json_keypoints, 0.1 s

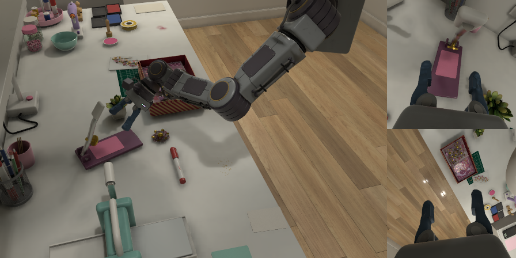R 333 -142 489, 11 19 -98, 96 22 15, 72. L 521 278 100, 57 56 -59, 71 -71 1, 72. Base. Camera 151 1044 775, 15 -74 -66, -98 -19 0
{"right": {"points": [319.8, -164.5, 605.7, 289.1, -151.8, 481.6, 377.7, -131.8, 495.7]}, "left": {"points": [452.6, 210.0, 171.6, 553.9, 245.0, 100.7, 488.9, 310.2, 99.7]}, "base": [0.0, 0.0, 0.000]}

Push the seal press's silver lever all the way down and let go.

{"right": {"points": [319.6, -164.4, 605.6, 288.9, -151.8, 481.5, 377.6, -131.7, 495.7]}, "left": {"points": [448.4, 204.8, 183.5, 549.7, 241.2, 113.4, 484.4, 306.0, 113.0]}}
